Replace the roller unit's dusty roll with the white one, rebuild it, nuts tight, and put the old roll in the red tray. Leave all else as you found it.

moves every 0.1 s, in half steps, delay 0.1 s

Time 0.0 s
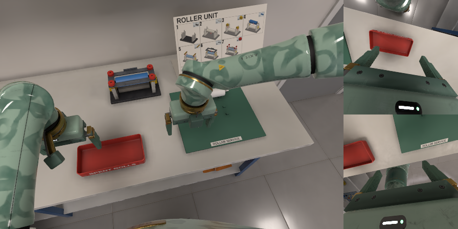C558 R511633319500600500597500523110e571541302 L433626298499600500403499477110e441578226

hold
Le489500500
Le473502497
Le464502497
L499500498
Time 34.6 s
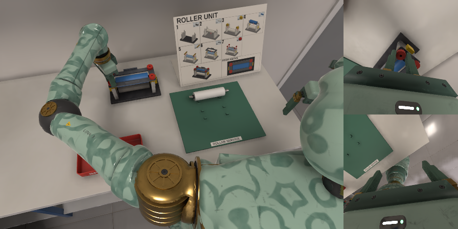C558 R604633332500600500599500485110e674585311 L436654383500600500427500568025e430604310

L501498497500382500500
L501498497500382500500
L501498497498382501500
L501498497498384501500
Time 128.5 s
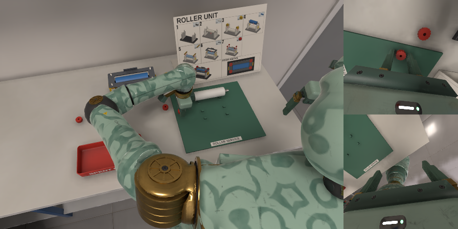C558 R604633332500600500599500485110e674584311 L508678364499600500477500597035e448620325

L500476500
L491460505
L475450514
L454446526
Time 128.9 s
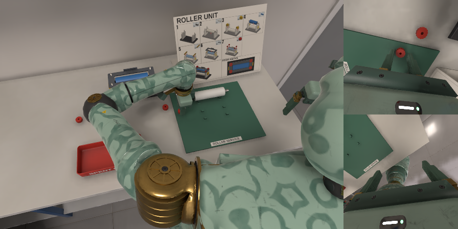C558 R604633332500600500599500485110e674584311 L507673365499600500477500597035e447617325

L431446539
L415446547
L408448550
L407446553
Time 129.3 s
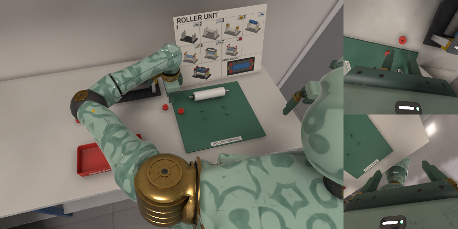C558 R604633332500600500599500485110e674584311 L493661372500600500477500597035e441610323

L407446553
L409448552
L412450549
L420458543
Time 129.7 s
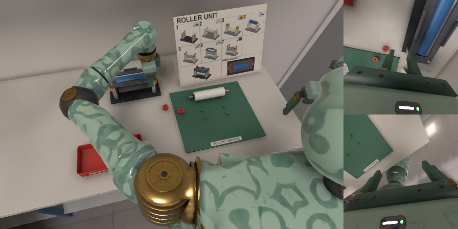C558 R604633332500600500599500485110e674584311 L473650384500600499477501597035e439604321

L428468541503498501500
L442486533
L460510524
L475524514
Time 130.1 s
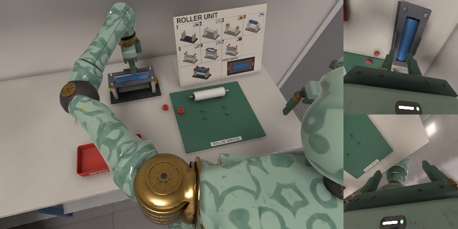C558 R604633332500600500599500485110e674584311 L458643392501600500477500597035e440601323

L491528505501500502500
L498520501
L502510499
L502502499
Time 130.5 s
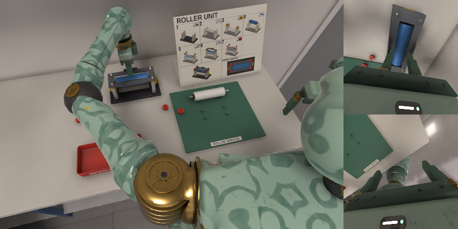C558 R604633332500600500599500485110e674584311 L454648394500600500477500597035e441604324

hold
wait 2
L499498498500500500540
L499498498500500500540
L500500500500500500540
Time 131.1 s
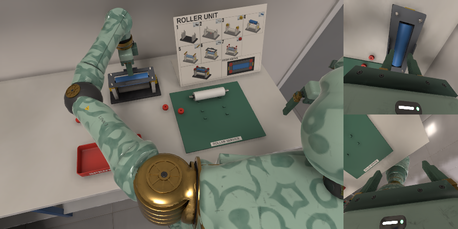C558 R604633332500600500599500485110e674584311 L454649394500600500477500597040e441604324

L500500500500500500524
hold
hold
L501504497
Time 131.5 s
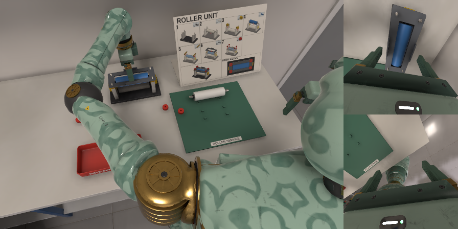C558 R604633332500600500599500485110e674584311 L454649394500600500477500597095e441604324

L503516497
L502526499
L500528500
L502526499
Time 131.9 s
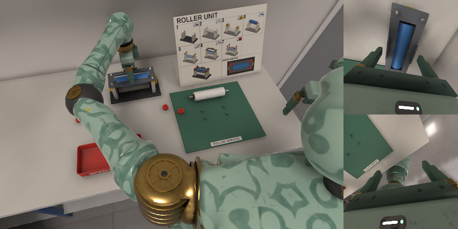C558 R604633332500600500599500485110e674584311 L455653394500600500477500597095e441605324

L501520497
L499512498
hold
L500500500
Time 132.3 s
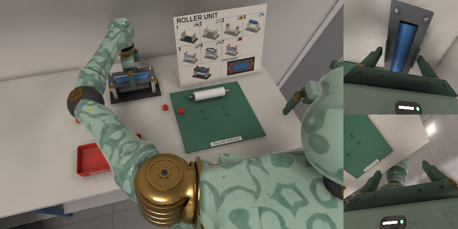C558 R604633332500600500599500485110e674584311 L455657394500600500477500597095e441608323

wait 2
L499498498500502500460
L499498498500502500460
L500498500500500500460
L500498500500500500490
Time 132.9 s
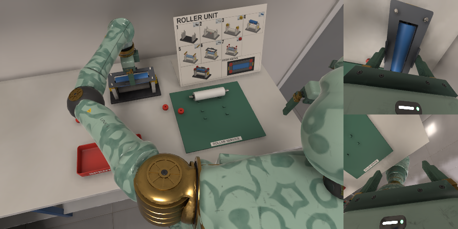C558 R604633332500600500599500485110e674584311 L455657394500600500477500597079e441608323

L502490499500500500490
L501476497500500500490
L490462495
L472454489
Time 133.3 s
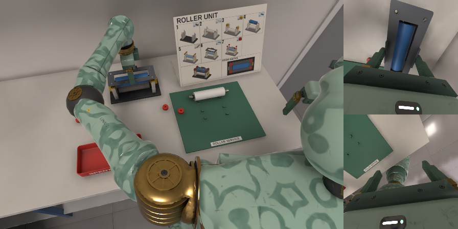C558 R604633332500600500599500485110e674585311 L455654394500600500477500597079e441607324

L444460483
L415476473
L397488467
L389492463
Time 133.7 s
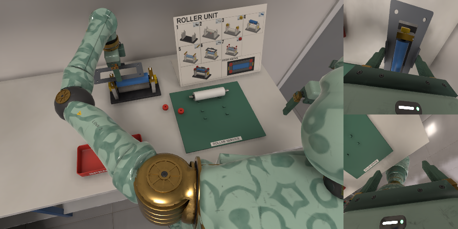C558 R604633332500600500599500485110e674584311 L440647390500600500477500597079e437603319

L387498462
L385502463
L386514465
L390530465
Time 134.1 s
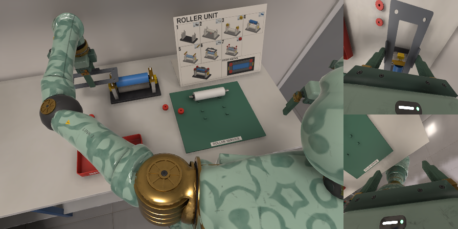C558 R604633332500600500599500485110e674585311 L415647382501600500477500597079e431602312

L414554471
L448580481
L476590492
L493586498
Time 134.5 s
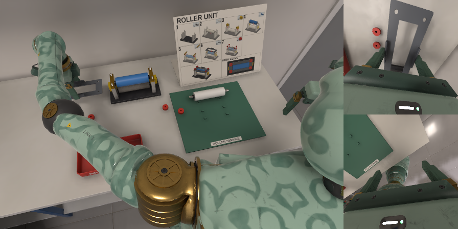C558 R604633332500600500599500485110e674585311 L400661376501600499477501597079e431606312

L500574500
L503562501
L503546501
L503534501
